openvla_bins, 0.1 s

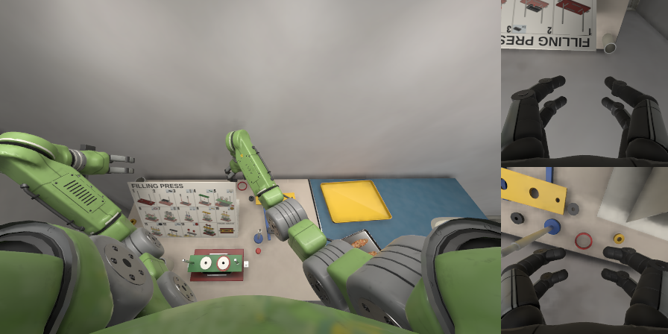R -44 45 815, 0 54 84, -95 27 -18, 49, tips 18 -33 132, 18 33 132, -18 33 132, -18 -33 132. L -459 -3 586, -1 8 100, -100 0 -1, 58, tips 19 37 147, 18 -37 147, -18 -37 146, -18 37 147. Base. Camera 1682, 0 -56 -83

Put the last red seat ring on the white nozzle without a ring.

128 135 146 125 128 126 101 128 128 128 128 128 128 128 128 128 128 128 128 128 128 128 128 128 128 117 128 128 128 128 128 128 128 128 128 128 128 128 128 128 128
